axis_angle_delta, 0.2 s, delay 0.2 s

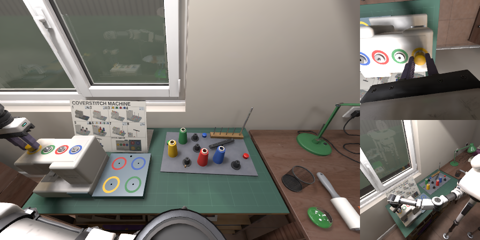R 563 586 245, 0 0 -100, -17 99 0, 28. Base. Head 0 42. Camera 254 0 659, 74 0 -67, 0 -100 0

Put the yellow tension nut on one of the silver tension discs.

position: -0.1 0.1 -0.1; rotation: 0.00 0.00 -1.00 50.1; gripper: 2.0
base: 0.0 0.0 0.0
